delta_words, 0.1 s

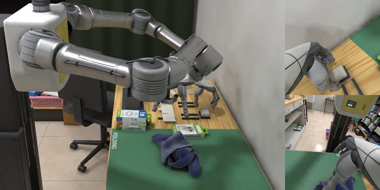R 115 580 1090, -12 93 -34, -94 0 34, 71, tips 9 -8 134, 16 111 135, 7 47 80, -10 44 72. L 324 750 1481, 0 100 0, -100 0 -1, 62, tips 12 -12 134, 25 -90 136, 6 -90 135, -11 -90 131. Base. Camera 1636, 1 43 90, 100 -2 0

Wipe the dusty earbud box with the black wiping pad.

R right 7 down 23 away 36 tipnear 2 ccw 17 open 1t500500500i500500501m500500500r500500500 L right 1 down 1 away 1 tipaway 0 open 1t500500500i500500500m500501500r500500500 B500500500
